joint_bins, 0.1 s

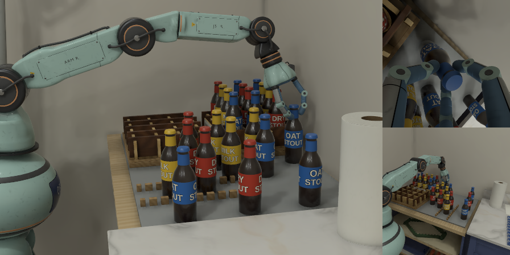R joints 2 61 31 -14 64 78, 779 -77 157, 34 -22 -91, 19 -93 30, 23, tips 0 -20 146, 17 10 146, -17 9 146. Torso joints 317. Base. Camera 225 -1505 511, 17 95 -25, 98 -18 -3

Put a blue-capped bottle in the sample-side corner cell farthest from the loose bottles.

128 128 128 128 128 128 10 128 133 124 123 125 122 133 125 122 128 128 128 128
